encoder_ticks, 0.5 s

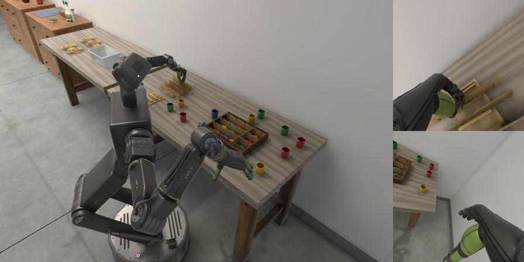R joints -16 87 61 115 92 -98 22, 348 -429 293, 0 0 -100, 100 0 0, 96, tips 15 -12 123, 21 106 124, 4 106 125, -13 107 122, -28 104 102. L joints 68 95 -79 64 98 -44 -2, 370 742 59, 0 -1 -100, -87 -50 0, 0, tips 15 -39 124, 24 -51 126, 6 -52 125, -10 -40 60, -21 -40 55. Torso joints 332. Base. Camera 88 -1054 1012, 17 77 -62, 98 -22 0
1872,3038,2740,3353,3093,930,2302,96,15,-12,123,21,106,124,4,106,125,-13,107,122,-28,104,102,2824,3131,1151,2782,3162,1543,2025,0,15,-39,124,24,-51,126,6,-52,125,-10,-40,60,-21,-40,55,332,0,0,2048

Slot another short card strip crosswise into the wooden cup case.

1872,3038,2740,3353,3093,930,2302,96,15,-12,123,21,106,124,4,106,125,-13,107,122,-28,104,102,2855,3140,1226,2787,3111,1447,2033,1,16,-54,118,22,-43,122,5,-44,122,-10,-41,57,-21,-40,52,332,0,0,2048
